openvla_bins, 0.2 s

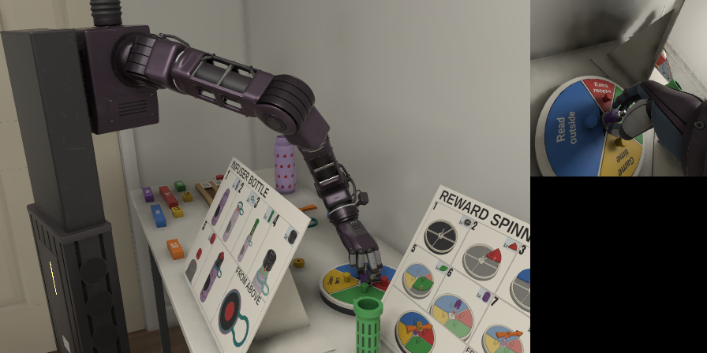R 212 205 1114, 9 96 28, 43 21 -88, 25, tips 13 20 104, 20 59 105, 5 58 105, -8 36 50, -18 34 46. Base. Camera 596, -5 -95 -31

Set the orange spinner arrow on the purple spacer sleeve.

127 123 126 128 128 128 83 128 128 128 128 128 128 128 128 128 128 127 129 128 128 129 128 128 128
